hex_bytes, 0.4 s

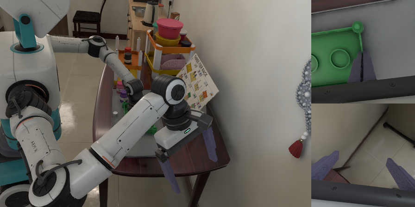R 168 517 429, 41 91 -10, -75 27 -60, 128. L 19 822 913, 17 99 2, 13 0 -99, 3. Base. Camera 1626, 7 58 81, 99 -12 0

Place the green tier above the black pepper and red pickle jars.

8008008008008008000008177FC779800800800FFF800800800
